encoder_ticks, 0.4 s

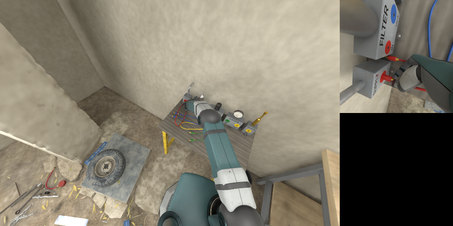R joints -32 77 56 12 160, 732 417 53, 67 67 -32, -7 -37 -93, 0, tips 13 38 123, 16 56 126, 7 44 64. Torso joints 671. Base. Camera 5 207 856, 55 28 -79, 45 -89 0
1684,2925,2681,2179,3863,0,13,38,123,16,56,126,7,44,64,671,0,0,2048

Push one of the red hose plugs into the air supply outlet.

1678,2911,2717,2142,3863,1,18,59,114,21,28,113,7,45,63,671,1,0,2046
